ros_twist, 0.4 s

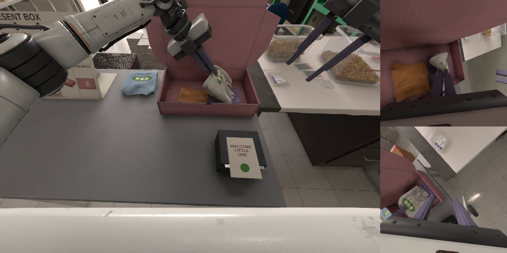R 496 -314 1003, 19 14 -97, -77 -59 -24, 60. L 590 -82 928, 6 -61 -79, -9 -79 60, 6. Base. Head 0 55. Camera 142 0 1221, 57 0 -82, 0 -100 0

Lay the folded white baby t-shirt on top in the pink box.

right_twist: {linear: {x: 0.000, y: 0.000, z: 0.000}, angular: {x: 0.00, y: 0.00, z: 0.00}}
right_gripper: {position: 0.060}
left_twist: {linear: {x: 0.002, y: 0.061, z: -0.051}, angular: {x: -0.07, y: 0.04, z: 0.00}}
left_gripper: {position: 0.005}
cmd_vel: {linear: {x: 0.000, y: 0.000}, angular: {z: 0.000}}
head: {pan: 0.00, tilt: 0.00}
